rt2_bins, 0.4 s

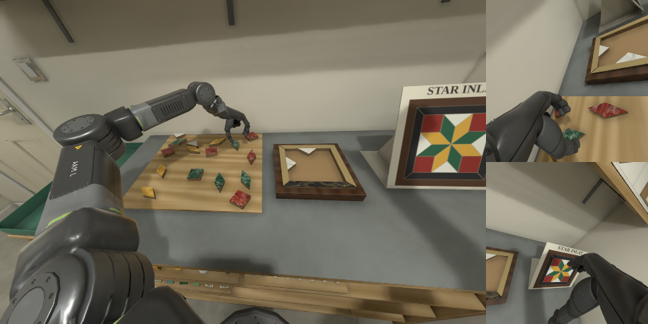R 599 -116 1229, 0 0 -100, 100 0 0, 96, tips 15 -12 123, 21 106 124, 4 106 125, -13 107 122, -28 104 102. L 572 429 924, 0 0 -100, -94 35 0, 53, tips 15 -13 124, 23 -80 125, 6 -81 125, -10 -40 66, -22 -39 59. Base. Head 36 35. Camera 137 54 1287, 57 48 -66, 58 -81 -8

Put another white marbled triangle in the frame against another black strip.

0 128 128 128 128 128 128 0 128 128 128 128 128 128 128 128 128 128 128 128 128 128 128 105 199 126 128 128 172 115 128 128 128 128 128 128 128 128 128 128 128 128 128 128 128 128 128 128 128 128
